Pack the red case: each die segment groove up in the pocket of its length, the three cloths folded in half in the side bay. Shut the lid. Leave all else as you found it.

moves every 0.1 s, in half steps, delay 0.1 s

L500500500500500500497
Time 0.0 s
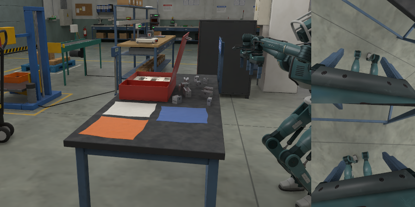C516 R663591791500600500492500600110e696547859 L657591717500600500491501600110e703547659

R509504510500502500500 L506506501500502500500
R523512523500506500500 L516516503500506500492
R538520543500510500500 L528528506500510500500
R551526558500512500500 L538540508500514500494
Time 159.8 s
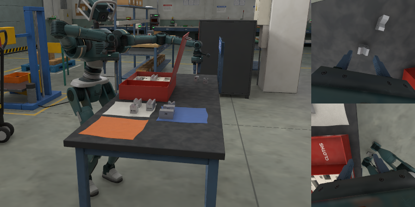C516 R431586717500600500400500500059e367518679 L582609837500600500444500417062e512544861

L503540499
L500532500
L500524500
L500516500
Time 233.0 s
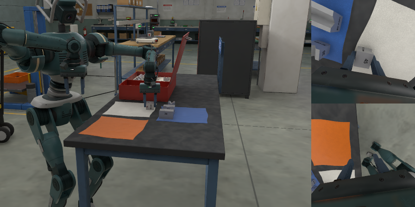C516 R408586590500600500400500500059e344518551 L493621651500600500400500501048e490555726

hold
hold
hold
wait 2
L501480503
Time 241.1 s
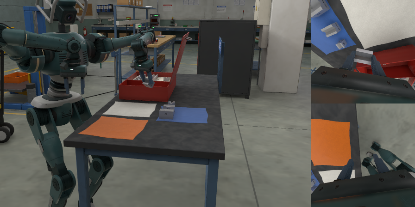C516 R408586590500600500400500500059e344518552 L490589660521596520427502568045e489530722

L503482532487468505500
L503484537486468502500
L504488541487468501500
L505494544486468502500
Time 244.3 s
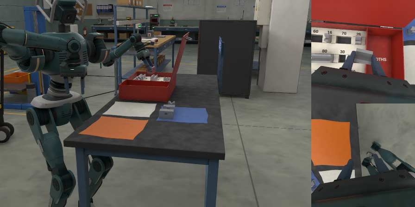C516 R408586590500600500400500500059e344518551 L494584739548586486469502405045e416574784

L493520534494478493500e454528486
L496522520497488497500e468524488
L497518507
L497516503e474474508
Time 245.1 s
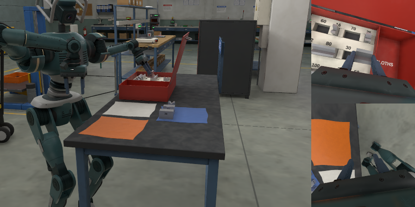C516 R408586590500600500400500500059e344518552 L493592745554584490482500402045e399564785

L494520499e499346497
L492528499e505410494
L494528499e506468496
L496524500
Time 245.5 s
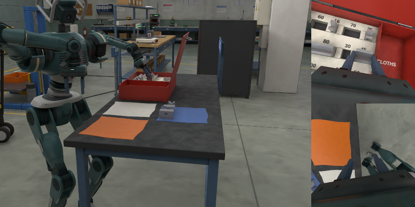C516 R408586590500600500400500500059e344518552 L492598746554584491482500402045e398535786

L497514501
hold
L498498499
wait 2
L500500500
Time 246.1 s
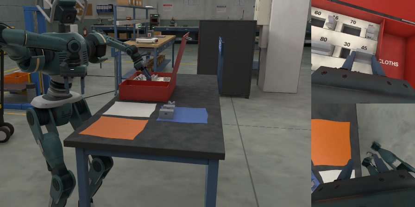C516 R408586590500600500400500500059e344518552 L491601746554584490482500402045e398535786

L501502498
L501506498498500499500
L501508498
L501508498
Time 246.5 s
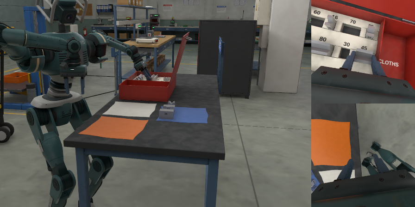C516 R408586590500600500400500500059e344518552 L492602745554584490482500402045e399535787

L501508498
L500508500
L499506502
L497504501
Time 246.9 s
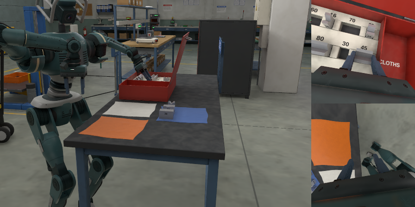C516 R408586590500600500400500500059e344518552 L492604745554583490482499402045e400537787

L498502499
L500500500
L500498500
hold
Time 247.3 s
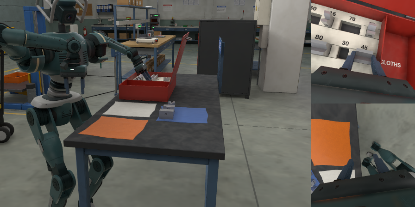C516 R408586590500600500400500500059e344518552 L492605745554584490482499402045e400537787

hold
L500498500
L500500500
L498504499
L498506499
L498506499
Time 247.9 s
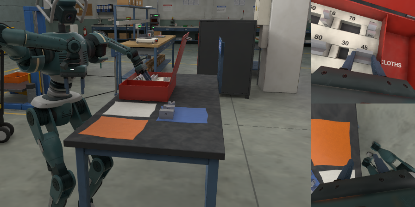C516 R408586590500600500400500500059e344518552 L492606745554583490482500402045e400537787

L500506500500500500500
L500504500
L500502500
hold
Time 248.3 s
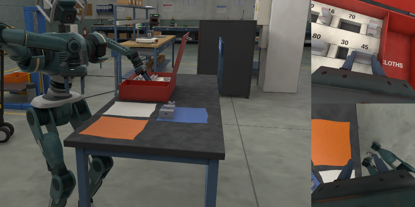C516 R408586590500600500400500500059e344518552 L492608745554584490482500402045e401538787

hold
L500502500499500502510
L500502500499500502506
hold
hold
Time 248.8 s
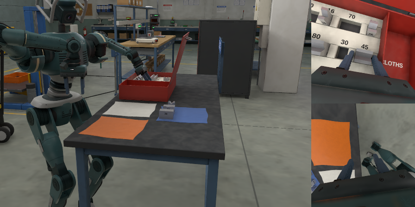C516 R408586590500600500400500500059e344518552 L492608745554584490482499402052e401538787

hold
hold
L500480500
L501456498e491486496
L505432489502502501500e495480498
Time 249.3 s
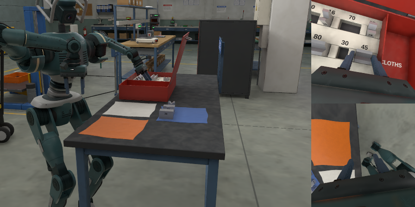C516 R408586590500600500400500500059e344518552 L492605745554584490482499402051e401537787

L508424477501506503500e508474497
L506442461504518506500e526478501
L505470445507528510503
L505488434508534512500
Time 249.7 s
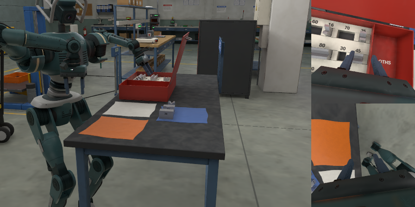C516 R408586590500600500400500500059e344518552 L493592739550586487474501404052e403532787

L504496432508534512500
L503496429507534510500
L502496431507532510500
L502496431508532512500
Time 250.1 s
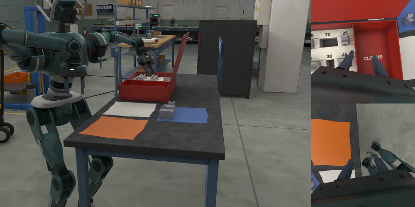C516 R408586590500600500400500500059e344518551 L494591724538590481450503413054e418531787

L502496431508534512503
L502494431506534511500e587522482
L501494433507532510500e588526476
L501496433509532510500e590528470
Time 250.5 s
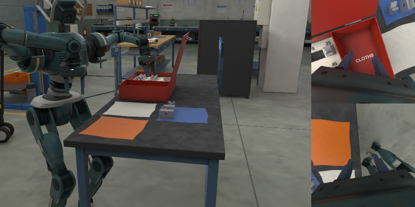C516 R408586590500600500400500500059e344518551 L495590710525594478431502428057e436533785

L500498430509534510500
L499502423509534510500
L498504416510534507500
L498506411512534503500
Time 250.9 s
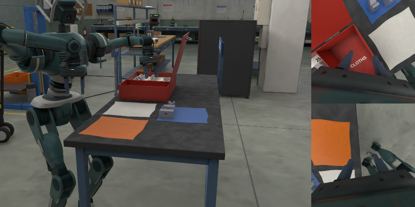C516 R408586590500600500400500500059e344518552 L495590694513597480415500447057e456540776

L496508411510532502500
L494510410510532502500
L494510410512534503500e573538401
L495510408512534503500
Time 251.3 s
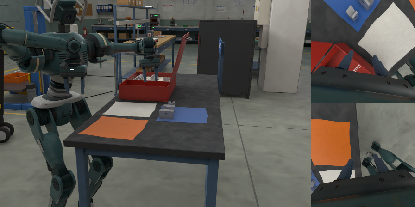C516 R408586590500600500400500500059e344518552 L494591675506599486405502470057e476550758

L495510408512534503500
L499510414512534503500
L510512423510534502500
L536520444508528501500
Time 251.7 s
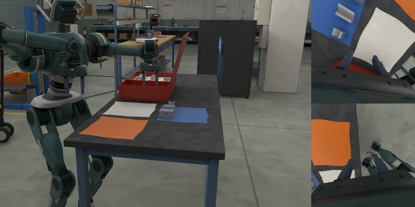C516 R408586590500600500400500500059e344518552 L493594656501600494400501495057e487556735

L564528465506524501500
L584530487504518500500
L591532501503514499500
L583528506501512498500
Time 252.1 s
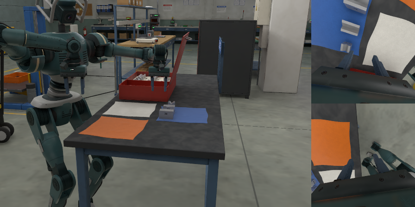C516 R408586590500600500400500500059e344518552 L507599650499600499401499512057e490558723

L567524506501510498500
L550516507501506498500
L535512505501504498500
L519506502
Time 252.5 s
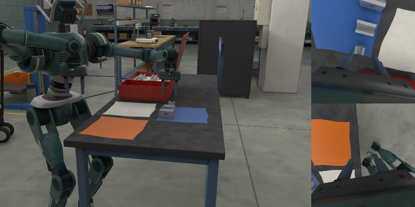C516 R408586590500600500400500500059e344518552 L520604651499600500402499518057e490559719

hold
hold
hold
L502512501
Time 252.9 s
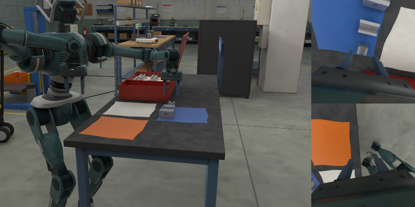C516 R408586590500600500400500500059e344518551 L522604651500600500402500519057e490559719

L502526501
L501542503
L503550503500498500500
L503548503
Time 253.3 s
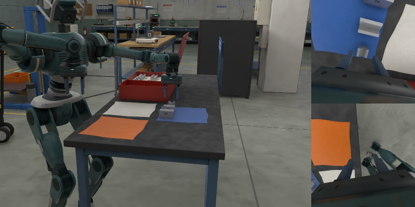C516 R408586590500600500400500500059e344518551 L522611652500600500402500519057e490561719

L504540502
L502528501e499504502
L502520501
hold
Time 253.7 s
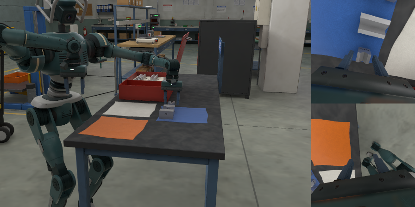C516 R408586590500600500400500500059e344518552 L523619652500600500402500518057e489564719

hold
L500500500
L500500500500500500460
L500500500500500500460
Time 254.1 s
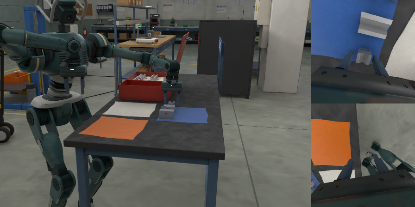C516 R408586590500600500400500500059e343518552 L523619652500600500402500518056e489564719

L500500500500500500460
L500500500500500500460
L500500500500500500464
hold
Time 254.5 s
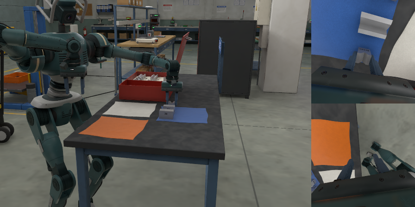C516 R408586590500600500400500500059e343518552 L523619652500600500402500518036e489564719

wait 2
L498484499
L496466498
L495442498
L490426498
L478422499
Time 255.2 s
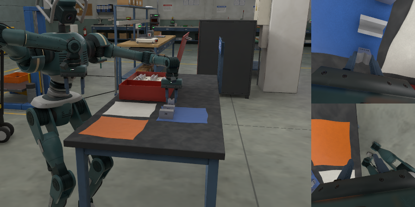C516 R408586590500600500400500500059e343519552 L522613652500600500402500518036e490562720

L463430505
L449444512
L440456517
L435462517
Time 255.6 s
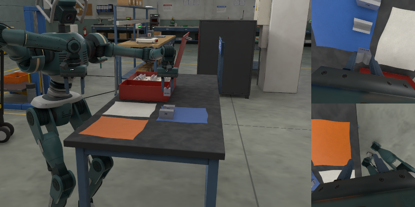C516 R408586590500600500400500500059e343518552 L517600653500600500402500518036e490558723

L434464516e497484527
L434466516
L433466518
L435466523e495476531
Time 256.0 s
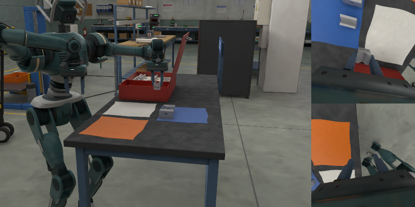C516 R408586590500600500400500500059e344518552 L501591657500600500402500518036e489555728

L440468532e493472534
L454474550e486480551
L473484567
L491490575
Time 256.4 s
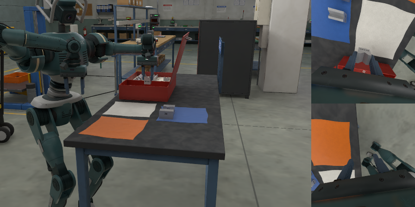C516 R408586590500600500400500500059e344518551 L489585664500600500402500518036e488551736

L501498577
L505498577
L504498579
L505498577
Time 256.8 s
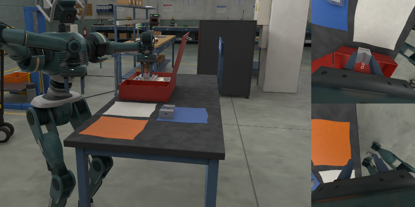C516 R408586590500600500400500500059e344518551 L488584680500600500402500518036e480548752

L506500575
L506500575
L506498575
L507498578
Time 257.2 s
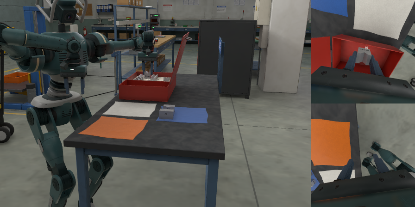C516 R408586590500600500400500500059e344518551 L489584696500600500402500518036e468545767

L506498579
L504498579501500498500
L505498577e436488535
L505498577
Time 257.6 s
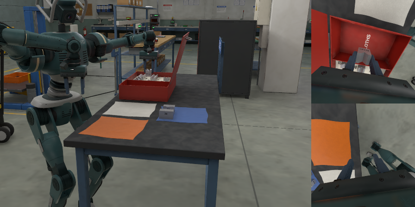C516 R408586590500600500400500500059e344518551 L490584713500600500402500518036e454540778

L507498578
L505498577
L506498575
L506498575
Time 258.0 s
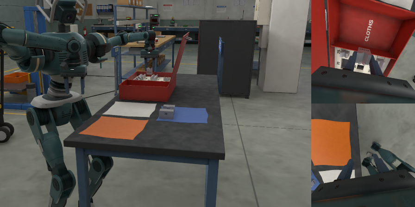C516 R408586590500600500400500500059e344518551 L492584729500600500402500518036e440538784

L506498575
L505498577e458500510
L504500579e464506508
L506506575e466504507
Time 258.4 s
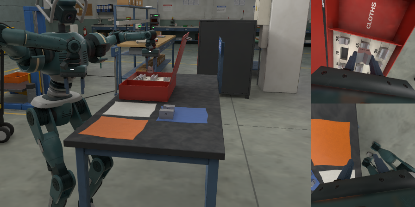C516 R408586590500600500400500500059e344518551 L493584746500600499402500518036e430536787

L505518568
L504540545
L502558525
L502558510
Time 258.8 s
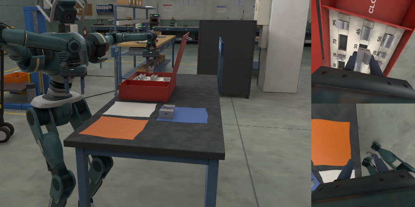C516 R408586590500600500400500500059e344518551 L494589759500600499402500518036e424537788

L499548502
L499534497
L499524497
L500510500
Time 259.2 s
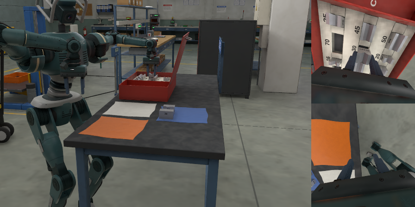C516 R408586590500600500400500500059e343518551 L494600761500600500402500518036e424538788

L500502500
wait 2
L499498502
L498500504
L498504504
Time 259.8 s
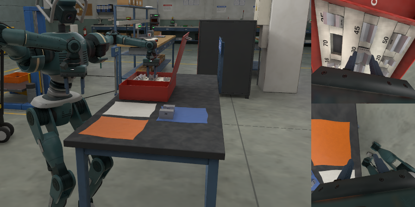C516 R408586590500600500400500500059e344518552 L494602761500600500402500518036e424538788

L499508502
L500508500
L500508500
L500506500
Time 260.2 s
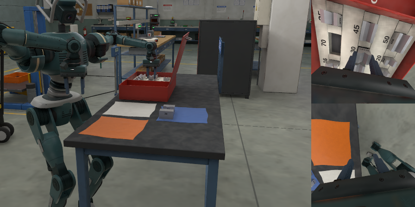C516 R408586590500600500400500500059e344518552 L494604761500600500402500518036e424538788

L500504500
L500504500
L500506500
hold
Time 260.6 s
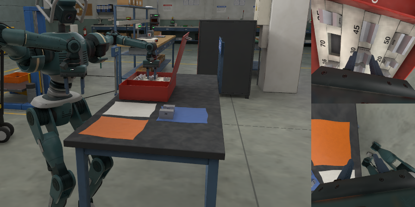C516 R408586590500600500400500500059e344518551 L494605761500600499402500518036e424538788

hold
L499498502
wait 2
L499500502502500501500
L499502502
L499504502
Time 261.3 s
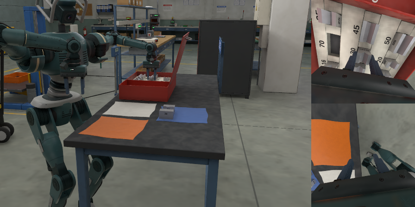C516 R408586590500600500400500500059e344518551 L494606761500600500402500518036e425538788

L499506502
L499508502
L499508502
L499506502
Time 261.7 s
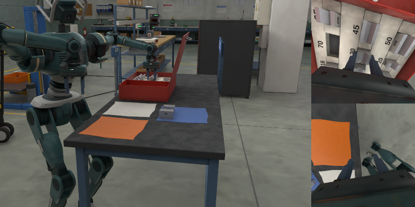C516 R408586590500600500400500500059e344518551 L494607761500600500402500518036e425538788

L499504502
L499502502
hold
hold
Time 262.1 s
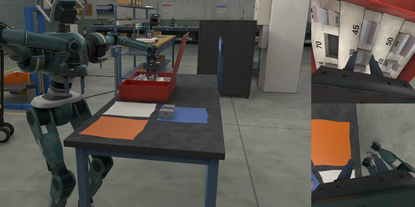C516 R408586590500600500400500500059e344518551 L494609761500600500402500518036e425538788

L499502502502500501515
hold
hold
hold
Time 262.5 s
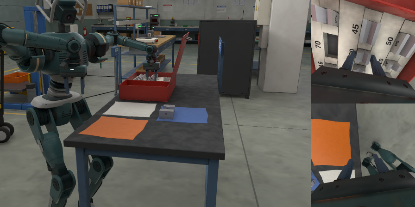C516 R408586590500600500400500500059e344518552 L494609762500600500402499518050e425538788

hold
hold
L500478500e495508502
L500454500e493504501
L499430493
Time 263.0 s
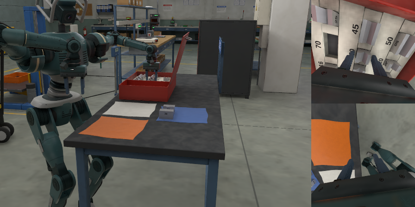C516 R408586590500600500400500500059e344518551 L494607761499600501402499518051e425538788

L498420479502496501500
L496436450500486500500
L496466421500476500500
L495486404499470502500
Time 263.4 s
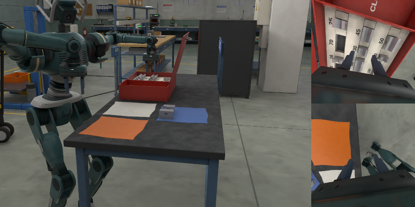C516 R408586590500600500400500500059e344518551 L494594758500600501401500515051e425537788

L496494395499470502503e560508487
L496496395498470499500e564516485
L497498398498470499500
L496496400498472499500
